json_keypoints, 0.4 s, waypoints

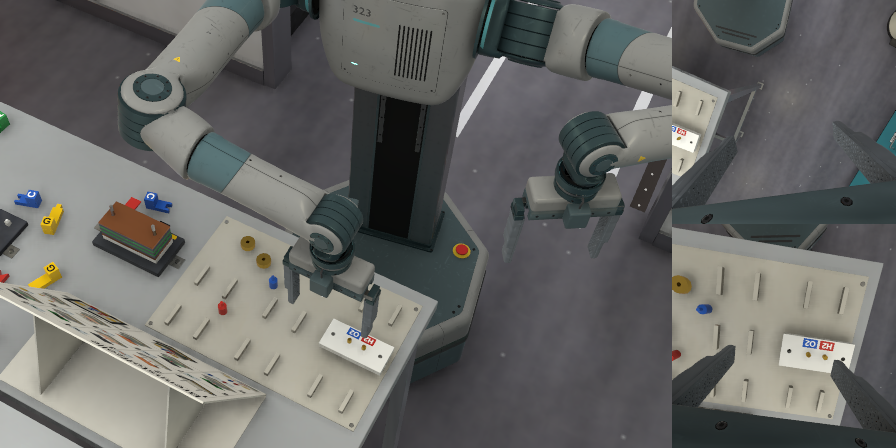R 586 40 942, -1 0 -100, 16 99 -1, 128. L 449 361 1091, 0 0 -100, -39 92 0, 128. Base. Camera 1326 264 2279, -56 -17 -81, -31 95 2
{"right": {"points": [586.7, 40.6, 1061.7, 573.7, -33.0, 942.2, 597.7, 113.0, 941.2]}, "left": {"points": [448.9, 361.4, 1211.4, 420.4, 429.8, 1091.4, 477.5, 293.2, 1091.3]}, "base": [0.0, 0.0, 0.000]}

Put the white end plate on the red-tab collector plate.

{"right": {"points": [595.5, 94.8, 1027.7, 584.2, 22.0, 907.5, 607.4, 168.2, 907.9]}, "left": {"points": [448.9, 361.5, 1211.4, 420.4, 429.7, 1091.4, 477.5, 293.1, 1091.5]}, "base": [0.6, -0.2, 0.000]}
